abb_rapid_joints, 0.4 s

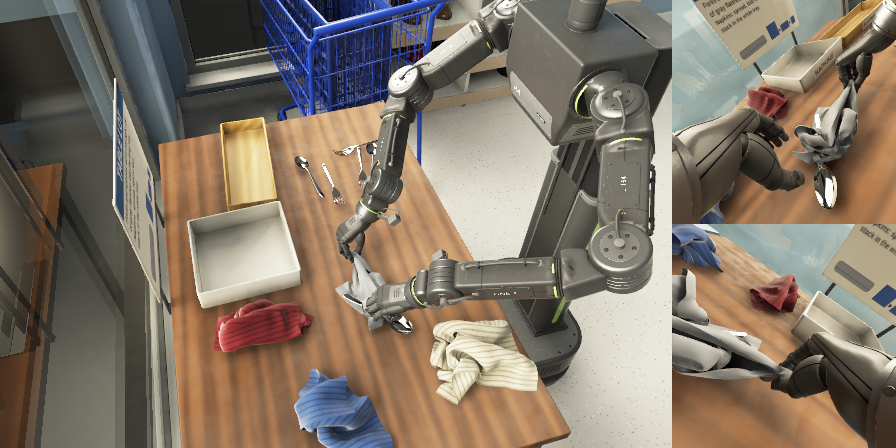R joints 57 7 -88 68 25 -51 80, 571 79 832, 0 21 -98, 100 9 1, 0, tips 13 32 105, 18 43 106, 3 39 106, -11 38 102, -23 40 92. L joints 63 64 -87 90 89 -31 3, 542 289 907, -8 -20 -98, -93 37 0, 45, tips 13 -10 105, 17 -68 105, 3 -68 105, -10 -68 102, -23 -70 92. Torso joints 796. Base. Camera 789 919 1906, -14 -66 -74, -97 24 -3
T_ROB_R: MoveAbsJ [56.9,7.1,-88.5,67.8,25.0,-50.5,79.7], vmax, fine, tool0;
T_ROB_R: g_MoveTo 0.0;
T_ROB_R: Set_thumb [13.0,32.0,105.1];
T_ROB_R: Set_index [18.1,42.5,105.6];
T_ROB_R: Set_middle [3.0,39.4,106.4];
T_ROB_R: Set_ring [-10.7,38.4,102.4];
T_ROB_R: Set_little [-23.5,39.9,92.0];
T_ROB_L: MoveAbsJ [63.5,64.0,-86.8,90.3,89.0,-31.2,3.2], vmax, fine, tool0;
T_ROB_L: g_MoveTo 44.8;
T_ROB_L: Set_thumb [12.7,-10.5,104.7];
T_ROB_L: Set_index [17.5,-67.8,105.5];
T_ROB_L: Set_middle [3.4,-67.9,105.3];
T_ROB_L: Set_ring [-10.5,-68.4,102.1];
T_ROB_L: Set_little [-22.8,-70.4,92.2];
Set_torso [795.6];
Set_base [0.0,0.0,0.0];

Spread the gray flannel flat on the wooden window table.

T_ROB_R: MoveAbsJ [56.9,7.1,-88.4,67.7,25.1,-50.5,79.6], vmax, fine, tool0;
T_ROB_R: Set_thumb [18.2,69.6,82.9];
T_ROB_R: Set_index [15.2,22.2,95.0];
T_ROB_R: Set_middle [4.5,28.1,99.4];
T_ROB_R: Set_ring [-10.7,38.8,102.4];
T_ROB_R: Set_little [-23.4,39.9,92.0];
T_ROB_L: MoveAbsJ [64.2,68.4,-88.9,96.9,71.8,-31.2,16.2], vmax, fine, tool0;
T_ROB_L: g_MoveTo 45.2;
T_ROB_L: Set_thumb [12.7,-9.8,104.6];
T_ROB_L: Set_index [18.0,-67.7,105.6];
T_ROB_L: Set_middle [3.6,-68.2,105.2];
T_ROB_L: Set_ring [-10.6,-67.9,102.2];
T_ROB_L: Set_little [-23.3,-69.9,92.0];
Set_base [0.0,-0.1,0.0];
